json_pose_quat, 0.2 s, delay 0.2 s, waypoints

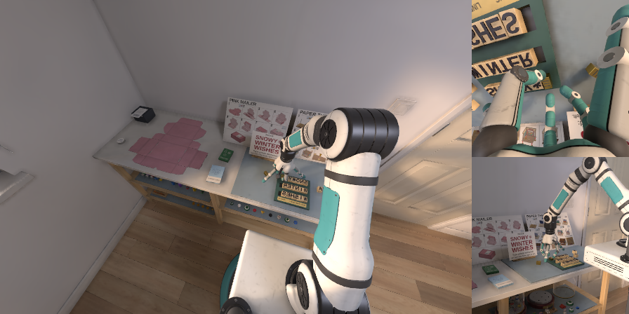R 556 103 56, 2 -8 -100, 93 38 -1, 36, tips 0 -26 147, 112 -37 130, 15 21 147, -16 21 146, -111 -36 130. Base. Camera 15 210 828, 59 19 -78, 30 -95 0
{"arm": {"position": [0.556, 0.103, 0.056], "rotation": [0.028, 0.558, 0.829, -0.028], "gripper": 0.036, "thumb": [0.000, -0.026, 0.147], "index": [0.112, -0.037, 0.130], "middle": [0.015, 0.021, 0.147], "ring": [-0.016, 0.021, 0.146], "little": [-0.111, -0.036, 0.130]}, "base": [0.000, 0.000, 0.000]}

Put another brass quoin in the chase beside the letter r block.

{"arm": {"position": [0.557, 0.134, 0.067], "rotation": [0.016, 0.441, 0.897, -0.018], "thumb": [0.000, -0.027, 0.147], "little": [-0.112, -0.036, 0.129]}}
